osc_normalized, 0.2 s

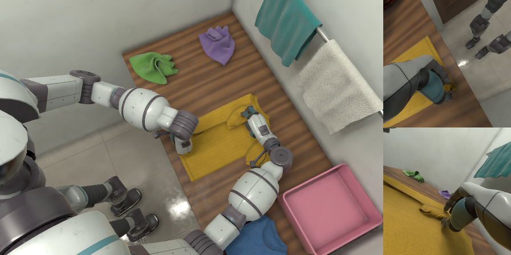R 725 -74 35, 18 56 -81, 25 77 59, 24, tips 22 35 153, 30 80 155, 6 80 154. L 433 54 35, 10 64 -76, 12 75 65, 24, tips 21 -36 153, 30 -80 154, 6 -79 154. Base. Camera 280 -268 1148, 20 26 -94, 80 -60 0

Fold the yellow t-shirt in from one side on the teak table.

[-0.023, -0.092, -0.006, -0.034, 0.008, -0.001, 0.59, 0.000, 0.000, 0.000, 0.000, 0.000, 0.000, 0.000, 0.000, 0.000, -0.018, -0.079, 0.001, -0.042, 0.010, 0.002, 0.57, 0.000, 0.000, 0.000, 0.000, 0.000, 0.000, -0.006, -0.005, 0.005, 0.000, 0.000, 0.000]
